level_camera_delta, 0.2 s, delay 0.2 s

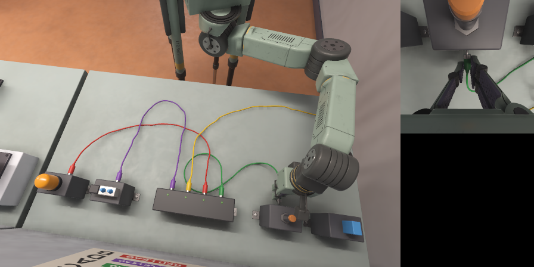R 230 613 62, -2 100 -8, -99 0 15, 14. Base. Camera 677, -1 93 38, 100 1 0

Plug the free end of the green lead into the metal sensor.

R498500486500500500486 B500500500
